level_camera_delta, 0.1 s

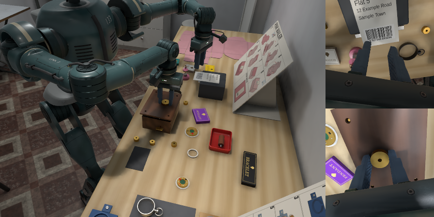R 20 551 717, 0 100 0, -96 0 28, 29. L 169 512 935, 0 100 -1, -61 -1 -79, 30. Base. Camera 646, 1 63 77, 100 -2 0

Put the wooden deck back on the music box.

R500505500500500500471 L500500500 B500500500
